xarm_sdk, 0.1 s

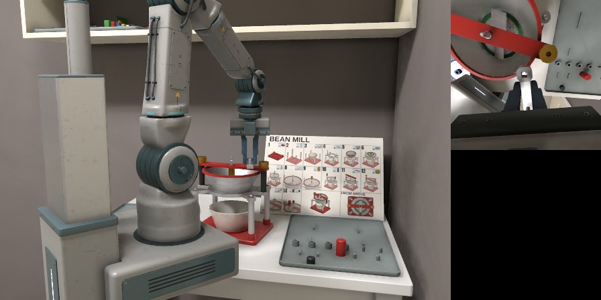R 373 88 251, 0 0 -100, 78 -63 0, 17. Base. Camera -401 -861 495, 58 80 -17, 81 -59 0
arm.set_servo_cartesian([373.2, 87.6, 251.0, 179.8, 0.2, 51.1])
arm.set_gripper_position(130)
base.move(0.0, 0.0, 0.0)

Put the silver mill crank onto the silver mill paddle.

arm.set_servo_cartesian([370.3, 141.0, 268.9, 179.8, 0.2, 39.0])
arm.set_gripper_position(3)
base.move(0.0, 0.1, 0.0)
